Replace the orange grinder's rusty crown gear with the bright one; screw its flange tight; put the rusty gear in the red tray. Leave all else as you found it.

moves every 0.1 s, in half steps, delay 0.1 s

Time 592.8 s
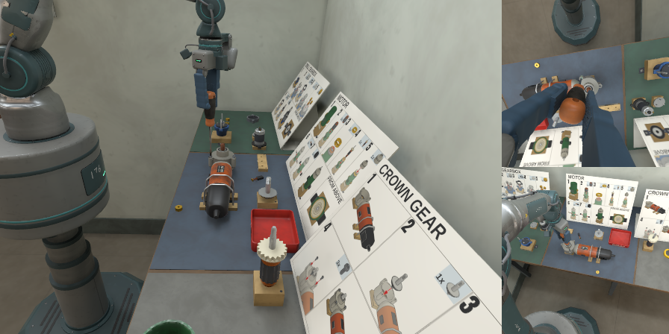C529 R473571469500600498520502598031e394455460

R480508494501378504500
R480508490500378502500
R484508488499378504500
R487508485498378504500
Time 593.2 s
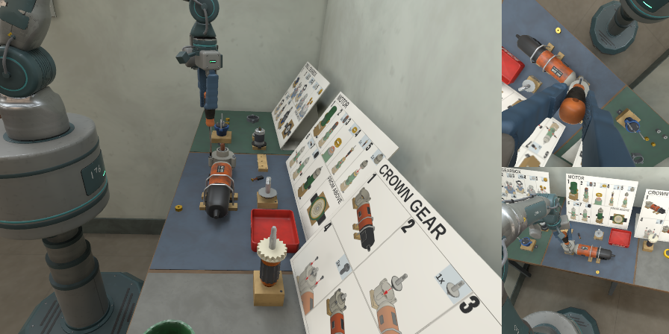C529 R469571467501600498438503579031e391454459

R491508483498378503500
R495508481500378503500
R497508481498378501500
R502508483498376501500
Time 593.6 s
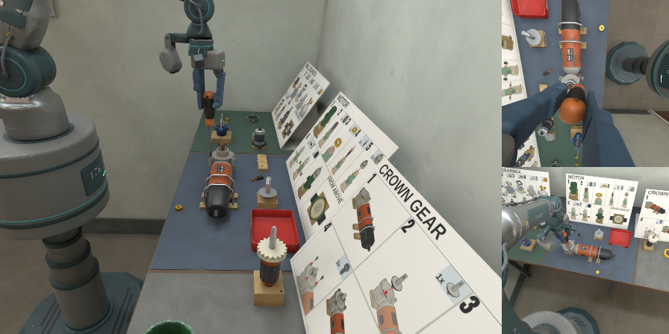C529 R469571464502600499401502515031e390453458

R505508484498376500500
R510508488498378500500
R513508490498378499500
R513508495498378499500
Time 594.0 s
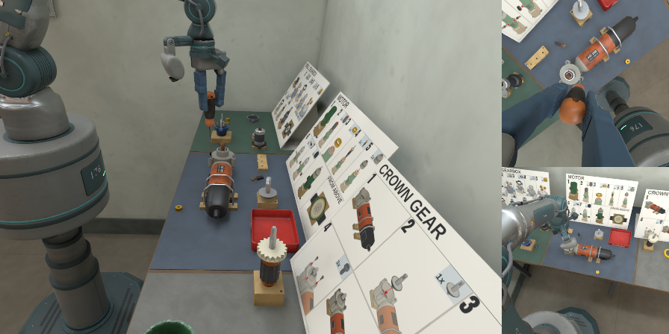C529 R471571461502600500433502426031e391454457

R514506498500386497500
R507498500501426497500
R503488501499470498500
R498486502
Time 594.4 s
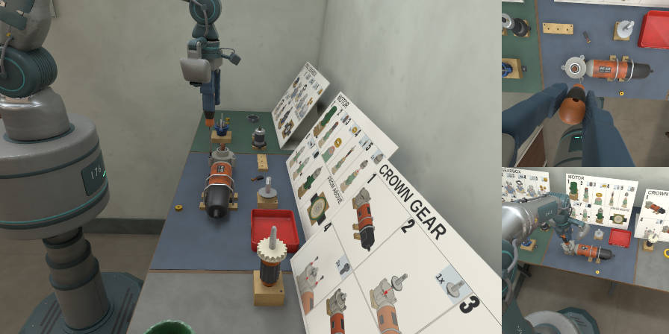C529 R473571460502600501480501402031e393454456

R496488501500506498500
R490496500502548498500
R484498501500592500500
R480498504501616502500
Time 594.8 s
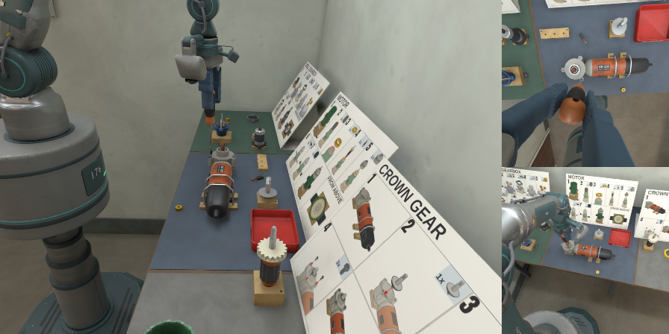C529 R472570460503600501450502413031e390453457

R482498508501620502500
R487498512500620500500
R488496514500620500500
R491496516500620500500
